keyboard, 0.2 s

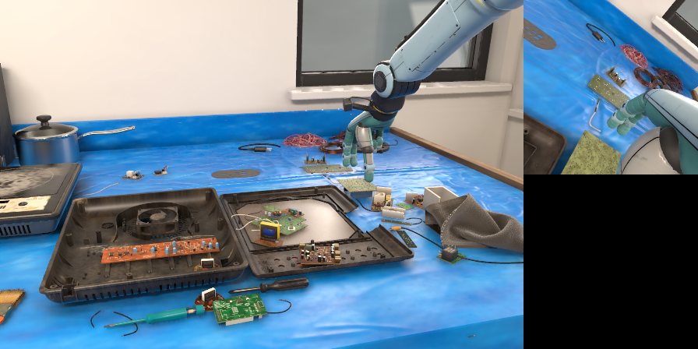R 239 337 1068, 0 100 0, -17 0 98, 103, tips 18 -5 148, 28 116 149, 7 116 149, -12 48 79, -26 47 71. Camera 405, 0 32 95, 100 0 0

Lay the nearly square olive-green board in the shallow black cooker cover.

> d1 f16 w1 x1
